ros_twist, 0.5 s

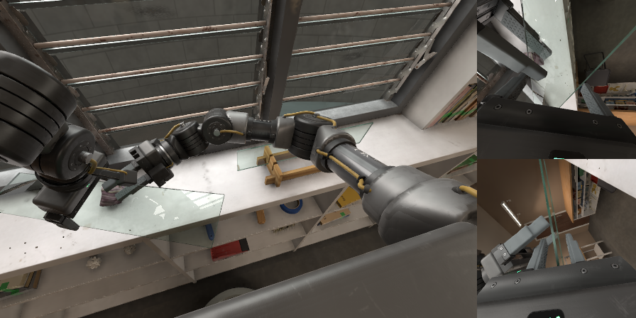R 417 184 222, -44 89 -12, -1 -13 -99, 36. L 401 231 233, 21 31 -93, -90 44 -5, 103. Base. Camera 124 -20 615, 61 -17 -78, -27 -96 0

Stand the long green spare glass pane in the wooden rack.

right_twist: {linear: {x: 0.000, y: 0.001, z: -0.001}, angular: {x: 0.00, y: 0.00, z: 0.00}}
right_gripper: {position: 0.000}
left_twist: {linear: {x: 0.000, y: 0.000, z: 0.000}, angular: {x: 0.00, y: 0.00, z: 0.00}}
left_gripper: {position: 0.093}
cmd_vel: {linear: {x: 0.000, y: 0.000}, angular: {z: 0.000}}
